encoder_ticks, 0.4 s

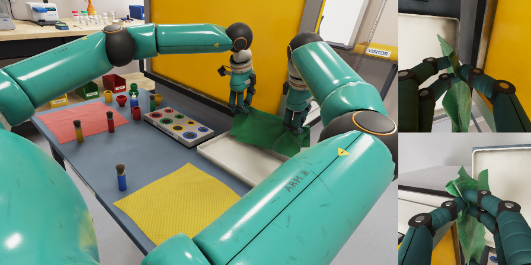R joints 126 41 -73 57 80 -84 -136, 730 -96 153, 39 0 -92, -92 0 -39, 0, tips 0 -7 145, 12 7 146, -12 7 146. L joints 131 40 -84 55 -91 78 45, 730 79 147, 39 0 -92, 92 1 39, 1, tips 0 2 145, 12 -23 145, -12 -9 148. Torso joints 345. Base. Camera 84 -307 470, 65 57 -50, 69 -72 7
3486,2519,1218,2699,2959,1091,503,0,0,-7,145,12,7,146,-12,7,146,3541,2502,1089,2677,1013,2940,2564,1,0,2,145,12,-23,145,-12,-9,148,345,0,0,2048

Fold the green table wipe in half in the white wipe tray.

3479,2514,1217,2689,2941,1117,500,0,0,-1,142,12,2,144,-12,2,145,3535,2493,1084,2664,996,2916,2562,0,0,-4,141,12,-23,145,-12,0,144,345,0,0,2048
